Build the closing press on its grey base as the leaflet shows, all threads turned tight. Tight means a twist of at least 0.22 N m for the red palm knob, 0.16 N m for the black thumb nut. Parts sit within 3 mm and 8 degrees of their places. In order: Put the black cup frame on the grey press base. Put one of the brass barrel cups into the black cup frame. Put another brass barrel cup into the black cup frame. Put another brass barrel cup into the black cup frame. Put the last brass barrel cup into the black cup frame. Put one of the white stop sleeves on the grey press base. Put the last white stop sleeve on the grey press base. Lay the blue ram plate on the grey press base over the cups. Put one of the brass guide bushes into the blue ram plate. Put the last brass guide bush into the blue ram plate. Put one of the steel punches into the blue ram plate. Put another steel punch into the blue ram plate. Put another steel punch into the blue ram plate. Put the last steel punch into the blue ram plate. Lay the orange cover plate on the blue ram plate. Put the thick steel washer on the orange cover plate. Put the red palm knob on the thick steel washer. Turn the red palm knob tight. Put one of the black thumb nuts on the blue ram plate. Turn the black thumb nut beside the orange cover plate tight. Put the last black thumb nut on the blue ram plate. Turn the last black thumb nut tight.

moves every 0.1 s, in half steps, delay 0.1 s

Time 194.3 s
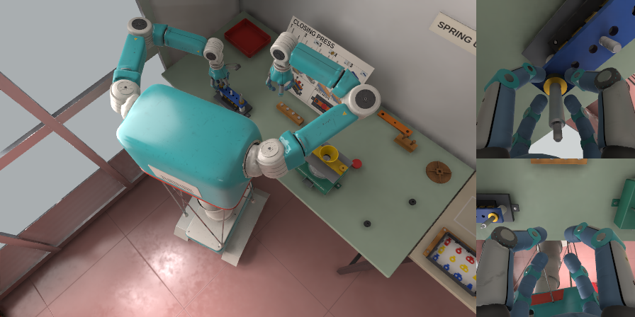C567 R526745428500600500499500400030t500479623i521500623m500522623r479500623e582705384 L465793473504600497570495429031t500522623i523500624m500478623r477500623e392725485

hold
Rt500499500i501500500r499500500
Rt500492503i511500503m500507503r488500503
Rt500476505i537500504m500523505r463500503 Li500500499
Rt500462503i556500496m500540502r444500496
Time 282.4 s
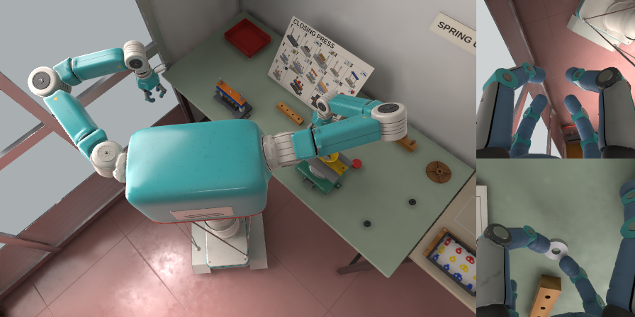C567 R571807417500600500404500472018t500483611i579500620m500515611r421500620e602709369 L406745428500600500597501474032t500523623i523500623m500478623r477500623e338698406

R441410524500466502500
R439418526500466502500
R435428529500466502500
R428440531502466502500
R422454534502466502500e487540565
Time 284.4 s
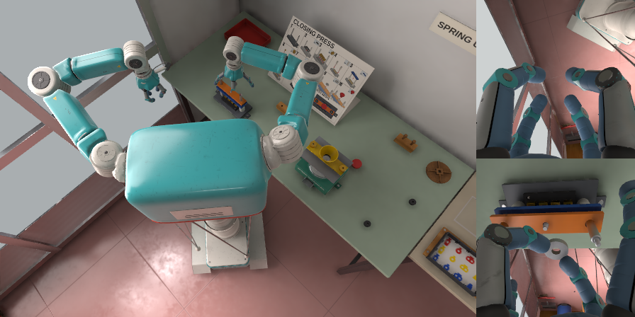C567 R479779459493600500495500400018t500483611i579500620m500515611r421500620e549733430 L406745428500600500597500474032t500523623i523500623m500478623r477500623e338698406

R490556503
R498536500502500502500
R500512498
R500498498
hold
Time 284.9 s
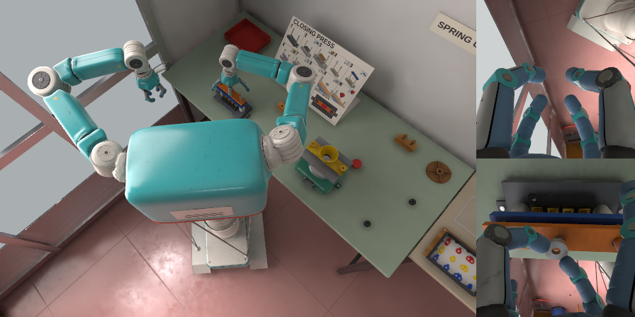C567 R476790460492600500499500400018t500483611i579500620m500515611r421500620e545739430 L406745428500600500597500474032t500523623i523500623m500478623r477500623e338698406

hold
hold
R500498496498500500500
R502500496
R502500496498500500500
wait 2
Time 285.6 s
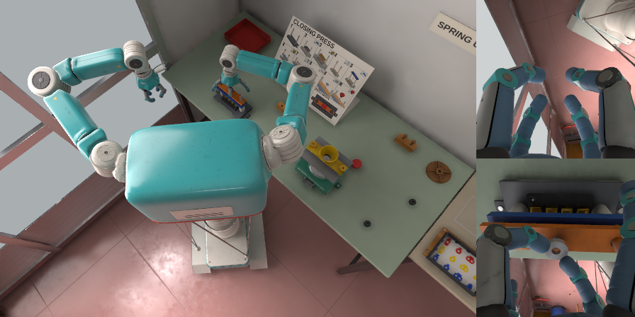C567 R476790460492600499499499400018t500483611i579500620m500515611r421500620e546739430 L406745428500600500597500474032t500523623i523500623m500478623r477500623e338698406

hold
R500498498
R500500498
R500504498
R500506498
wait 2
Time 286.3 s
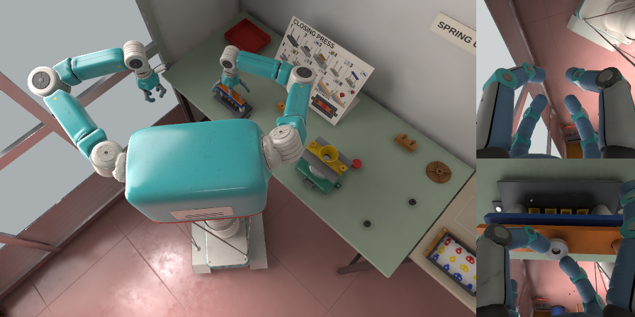C567 R476792460492600499499499400018t500483611i579500620m500515611r421500620e546739430 L406745428500600500597500474032t500523623i523500623m500478623r477500623e338698406

R500498498500500498500
hold
hold
R498504500
R498510500t500502499m500495497
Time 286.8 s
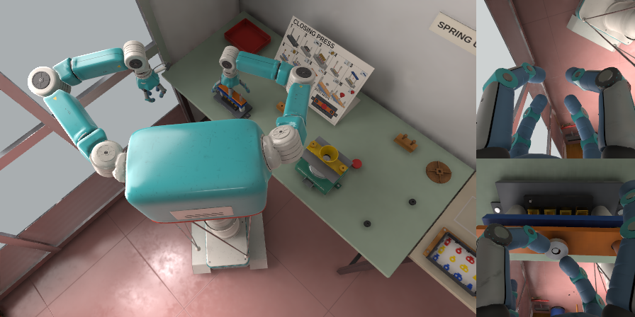C567 R476792460493600499499499400018t500483611i579500620m500515611r421500620e545740430 L406745428500600500597500474032t500523623i523500623m500478623r477500623e338698406

R500508498t500501500m500498499
Rt500499500m500501500
Rt500498500m500503500
Rt500496500m500504500
Rt500494500i503500498m500507500r497500498
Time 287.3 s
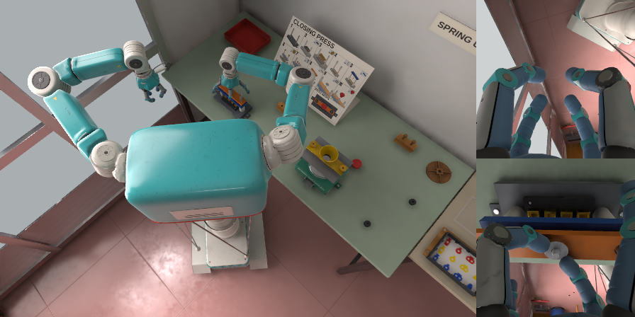C567 R476794460493600499499499400020t500483611i579500620m500516611r421500620e545740430 L406745428500600500597500474032t500523623i523500623m500478623r477500623e338698406

Ri509500495m500507500r490500494
Ri510500494r488500493
Ri509500494
Ri508500494r493500496
R500492498i506500495r494500495
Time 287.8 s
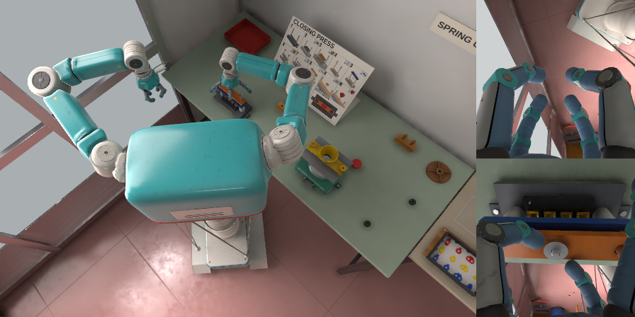C567 R476794460493600499499499400034t500477611i589500614m500524611r410500613e545740430 L406745428500600500597500474032t500523623i523500623m500478623r477500623e338698406

R502470498r495500496
R502450498i503500498
R502460498
hold
Ri501500499
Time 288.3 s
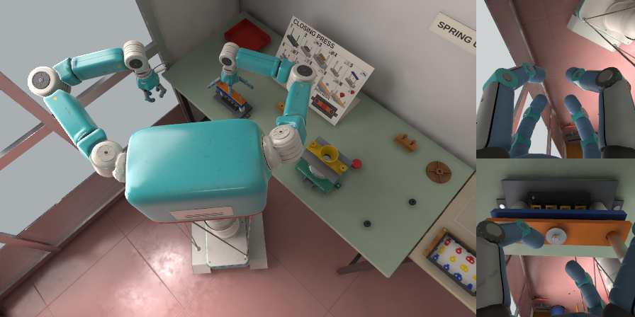C567 R476787460493600499499499400034t500477611i595500609m500524611r404500608e546737431 L406745428500600500597500474032t500523623i523500623m500478623r477500623e338698406

hold
R500490498
R500452498
R500416498
R500432498
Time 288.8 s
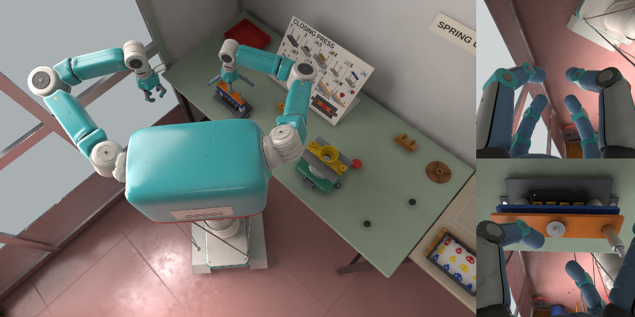C567 R476780460493600499499499400034t500477611i596500608m500524611r404500608e546735431 L406745428500600500597500474032t500523623i523500623m500478623r477500623e338698406

hold
hold
hold
hold
Rt500494505i497500503m500506505r503500503
Rt500480512i490500508m500521512r511500508
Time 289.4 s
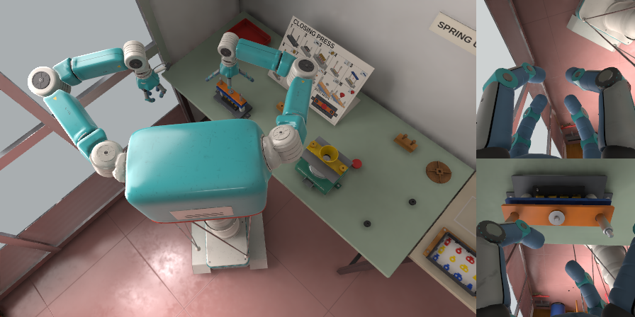C567 R476775460493600499499499400034t500476611i596500608m500524611r404500609e546731432 L406745428500600500597500474032t500523623i523500623m500478623r477500623e338698406

Rt500466513i482500512m500533513r518500512
Rt500461507i480500512m500538507r520500511
Rt500470501i485500508m500531501r514500508
Rt500483498r508500504
hold
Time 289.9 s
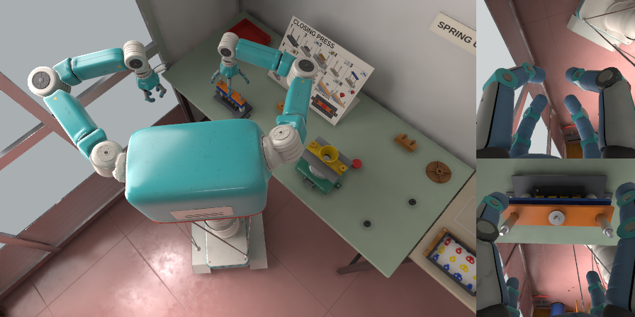C567 R476775460493600499499499400123t500431624i575500622m500568624r425500622e546731432 L406745428500600500597500474032t500523623i523500623m500478623r477500623e338698406

hold
R538494482500514500500t500504500i495500501m500496500r505500501
R578490464498528498500t500513500i487500500m500488500r513500500e581492474
R599490456498534498500i488500500
R597490458498534496500t500509499i490500499m500490499r510500499
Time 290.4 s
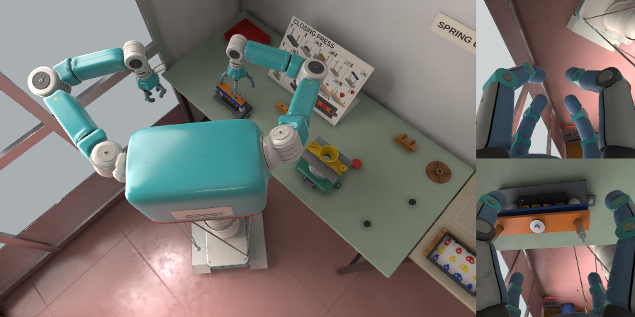C567 R487774455494600500486499401115t500436624i565500624m500564624r436500624e554730429 L406745428500600500597500474032t500523623i523500623m500478623r477500623e338698406

R593490457498534496500t500506499i489500499m500490499r510500499
R593492457498532496500t500505500i488500500m500489500r511500500
R595492458500532498500t500505500i488500500m500488500r512500500
R595490458500534498500t500505500i487500500m500488500r512500500
R593490457498534496500t500507500i488500500m500488500r512500500
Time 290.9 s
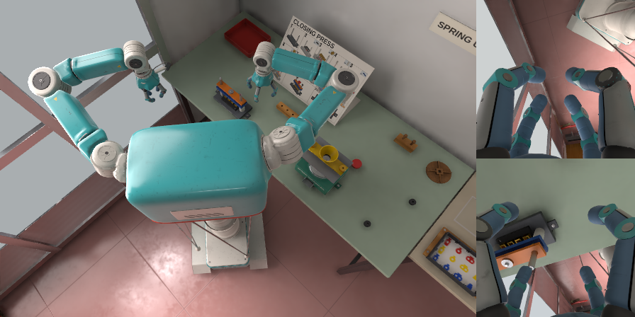C567 R513772444497600501456499410089t500446623i548500623m500549623r451500623e577727415 L406745428500600500597500474032t500523623i523500623m500478623r477500623e338698406

R593490457498532496500t500508500i488500500m500488500r512500500
R593492457498532498500t500509500i495500500m500495500r505500500
R589492461498532498500t500509500i495500500m500495500r505500500
R555492476498520498500t500511500m500496500r504500500
R517496490t500502500i493500499m500493499r507500499
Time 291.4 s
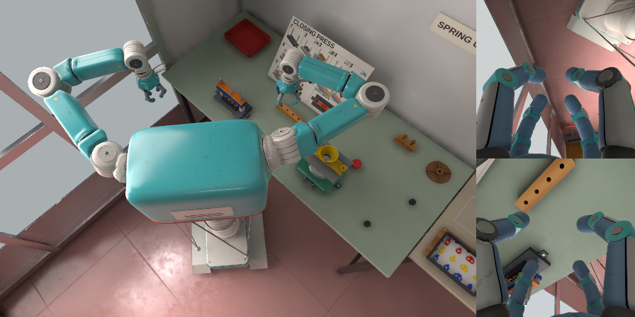C567 R537770434499600500431500428065t500459623i536500623m500537623r463500623e595717393 L406745428500600500597500474032t500523623i523500623m500478623r477500623e338698406

R500498500t500502500i499500500m500498500r502500500
Rt500502500i498500500m500498500r502500500
Rt500507499i494500499m500494499r506500499
Rt500501500i500500501m500499500r501500500
Rt500502500i502500500m500502500r498500500 B501500496
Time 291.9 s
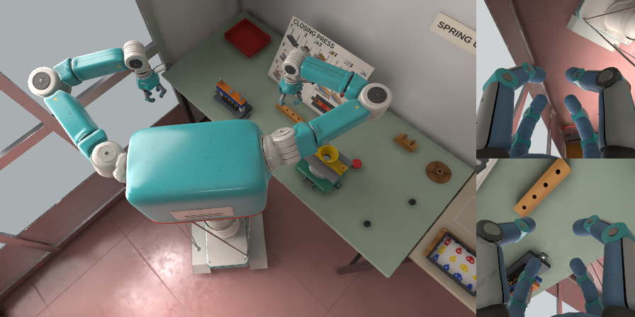C567 R537770433500600500431500428052t500466623i531500623m500531623r469500623e596716391 L406745428500600500597500474032t500523623i523500623m500478623r477500623e338698406

B504500483
R502498498t500501500 B507500464
L502498500 B510499448
B512497440
L502498502 B513496438
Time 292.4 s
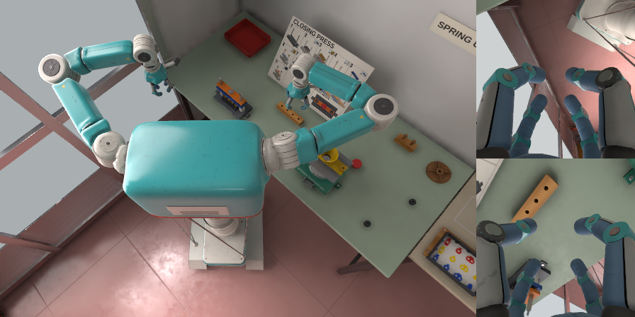C567 R546770427500600500423500436055t500466623i534500623m500534623r466500623e599716380 L415745436500600501593500463032t500523623i523500623m500478623r477500623e343698419

B512494445
R500498498 B510492460
B507490479
L498498498 B503489496
R496496499
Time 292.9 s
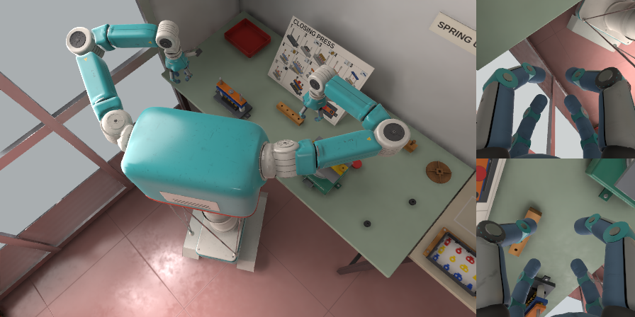C567 R559771416499600500413499450055t500466623i534500623m500534623r466500623e602716358 L431745449500600500585500448032t500523623i523500623m500478623r477500623e359698446

L497496492
hold
hold
hold
hold
